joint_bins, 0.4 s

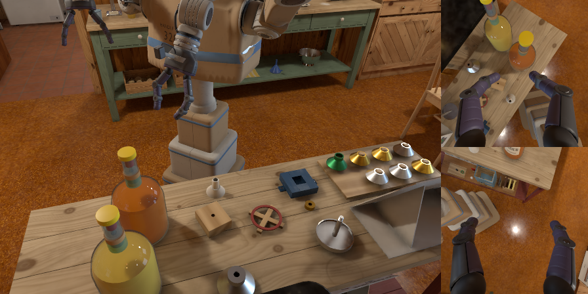R joints 6 132 28 139 -41 34 -152, 303 -262 1184, 32 29 -90, 83 -54 12, 126, tips 0 -74 146, 0 74 147. L joints 129 29 -107 105 -70 4 -113, 494 195 1149, 51 -9 -86, -18 -98 0, 52, tips 0 35 146, 0 -34 147. Torso joints 539. Base. Camera 1010 607 1549, -69 -36 -63, -46 89 1

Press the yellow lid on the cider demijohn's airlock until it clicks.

128 128 128 128 128 128 128 255 128 128 128 128 128 128 129 128 128 128 128 129 128 106 128 128 128 128 128 128 128 128 128 128
